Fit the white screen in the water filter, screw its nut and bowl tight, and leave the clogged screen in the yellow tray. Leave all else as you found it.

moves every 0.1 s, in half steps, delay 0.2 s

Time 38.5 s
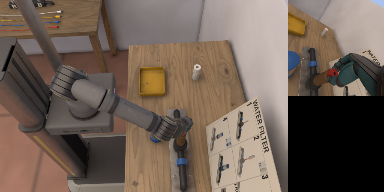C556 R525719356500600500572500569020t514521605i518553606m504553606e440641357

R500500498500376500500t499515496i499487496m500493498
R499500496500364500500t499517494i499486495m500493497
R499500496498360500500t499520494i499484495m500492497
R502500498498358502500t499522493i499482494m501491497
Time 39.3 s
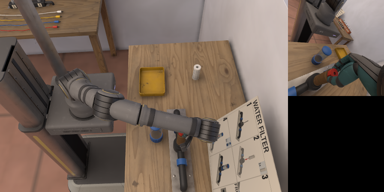C556 R524719356501600500453500588020t514521604i517554606m503554606e466664354

R504498499500446500500t501500500i499501500m500500501
Rt501499500i499502500m500501500
Rt500499500i499502500m500502500
Rt500498500i499502500m500502500
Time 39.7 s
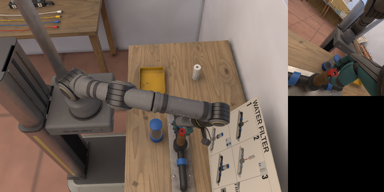C556 R524719356500600500408500539022t514520605i518554606m503554606e474665364

Rt500497500i499503500m500503500
Rt499494500i500509499m500509499
Rt499497500m500507499
Rt499499500i501504499m500504499
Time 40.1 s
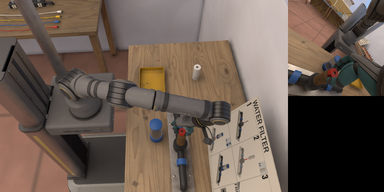C556 R525719356500600501407500537028t514517605i517558606m503558606e474665364

Ri501500500
R500500500500528500500i500498500m500499500
R500500500500574500500
R498500500500614500500i500499500
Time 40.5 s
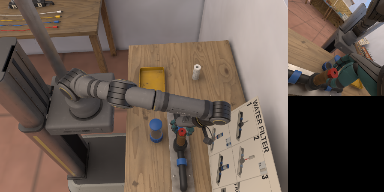C556 R525719356500600500407500537036t513515605i518564605m503563605e474665364

R498498500500636500500
R498496502500642500500
R500496502500644500500
R500496502502642500500
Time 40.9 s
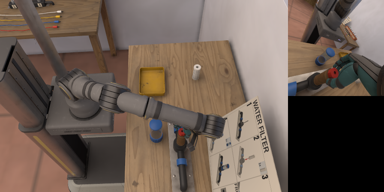C556 R525719356500600499446500584035t513515605i518563605m503563605e469662359

R500496500502642498500
R500496500502642498500
R502498500502644498500
R502498500502644500500
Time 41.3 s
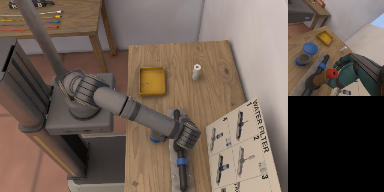C556 R525719356500600500526500597035t513515605i518563605m503563605e454649356

R502500500500644500500
R500498498500636500500
R500500498498626500500
R499500496498614498500
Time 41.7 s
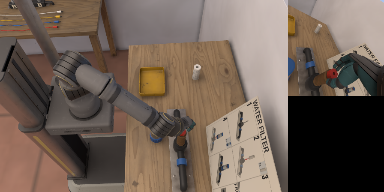C556 R525719356499600500589501545035t513515605i518563605m503563605e442635368

R500498498498596498500
R502496502500582498500
R502496502500570498500
R504498501500566498500
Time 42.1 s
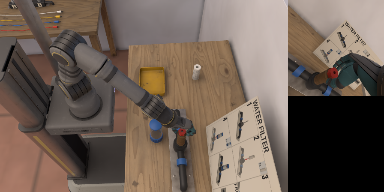C556 R525719356499600500598501482035t513515605i518563605m503563605e439629382

R502498500498568498500
R502498500498576500500
R504496497498582500500
R503496495498592498500
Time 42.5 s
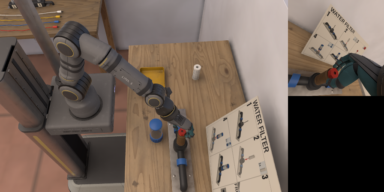C556 R525719356499600501584501445035t513515605i518563605m503563605e440628390

R503498495498610498500
R501498496498626500500
R502498498498638500500
R500500498498642502500
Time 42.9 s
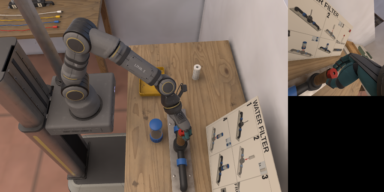C556 R525719356500600501550501413035t513515605i518563605m503563605e446630395

R500502500500642502500
R498502502500642502500
R498504502500642502500
R498504502502642502500
